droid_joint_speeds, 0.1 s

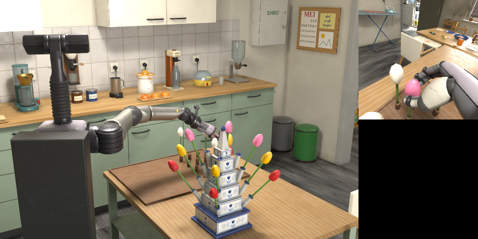R joints 93 6 -78 54 42 -41 106, 546 -605 172, 48 -42 -77, -66 -75 0, 24, tips 13 18 105, 20 54 105, 6 55 106, -8 34 53. Torso joints 823. Base. Camera -1372 -389 833, 96 -2 -28, -2 -100 -1

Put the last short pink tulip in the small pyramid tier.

[0.23, -0.03, -0.04, 0.07, -0.06, -0.10, -0.15, 0.88, 0.000, 0.000, 0.000, 0.000, 0.000, 0.000, 0.000, 0.000, 0.000, -0.003, 0.012, -0.015, 0.000, 0.000, 0.000, 0.00]
